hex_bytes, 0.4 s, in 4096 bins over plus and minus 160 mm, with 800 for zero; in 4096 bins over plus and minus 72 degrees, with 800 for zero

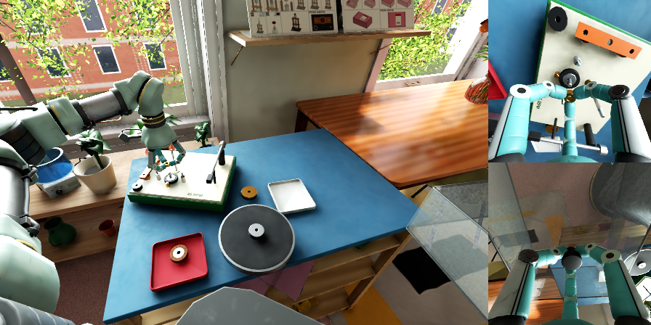R 455 231 119, 0 100 0, -91 0 41, 15, tips 0 -13 144, 14 10 144, -13 10 145. L -242 426 523, 0 100 0, -66 0 75, 13, tips 0 14 132, 12 -6 132, -13 -7 132. Base. Head 24 38. Camera 533, 0 62 79, 100 0 0

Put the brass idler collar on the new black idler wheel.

800800800800800800B5F8008008008008008008008008007F57FD921800800800FF8800800800800800800800800800800800800800800
